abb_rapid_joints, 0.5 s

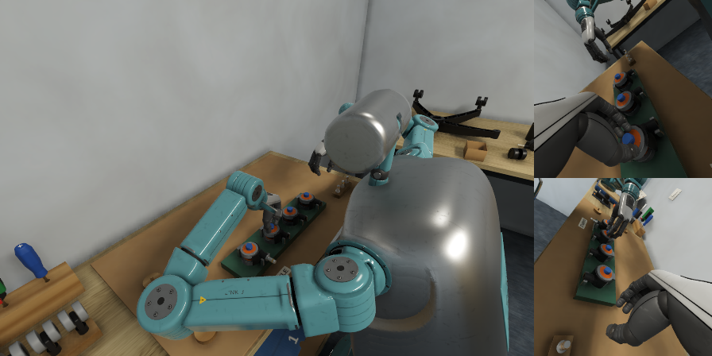R joints 76 88 -33 134 111 -70 -11, 435 -270 120, 0 0 -100, 54 84 0, 30, tips 15 24 125, 21 69 125, 4 69 125. L joints 100 40 -64 129 88 -73 10, 445 49 88, 0 0 -100, -21 98 0, 22, tips 15 -27 125, 21 -64 126, 4 -64 125. Torso joints 73. Base. Camera 79 534 630, 52 -67 -53, -81 -59 -4
T_ROB_R: MoveAbsJ [76.4,88.3,-32.7,133.7,111.1,-69.5,-10.9], vmax, fine, tool0;
T_ROB_R: g_MoveTo 30.4;
T_ROB_R: Set_thumb [15.0,23.9,124.5];
T_ROB_R: Set_index [21.4,69.3,125.3];
T_ROB_R: Set_middle [4.0,69.3,125.4];
T_ROB_L: MoveAbsJ [100.0,40.0,-63.9,129.4,87.8,-73.5,10.1], vmax, fine, tool0;
T_ROB_L: g_MoveTo 22.1;
T_ROB_L: Set_thumb [15.1,-26.8,124.7];
T_ROB_L: Set_index [21.2,-63.8,125.7];
T_ROB_L: Set_middle [4.0,-64.0,125.2];
Set_torso [73.3];
Set_base [0.0,0.0,0.0];

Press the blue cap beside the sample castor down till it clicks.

T_ROB_R: g_MoveTo 30.7;
T_ROB_R: Set_thumb [15.4,23.6,124.4];
T_ROB_R: Set_index [21.0,69.9,125.5];
T_ROB_R: Set_middle [4.0,69.4,125.4];
T_ROB_L: MoveAbsJ [102.1,39.4,-62.4,128.5,90.4,-74.9,10.6], vmax, fine, tool0;
T_ROB_L: g_MoveTo 30.1;
T_ROB_L: Set_thumb [15.1,-24.6,124.2];
T_ROB_L: Set_index [21.3,-69.9,125.2];
T_ROB_L: Set_middle [4.0,-69.4,125.2];
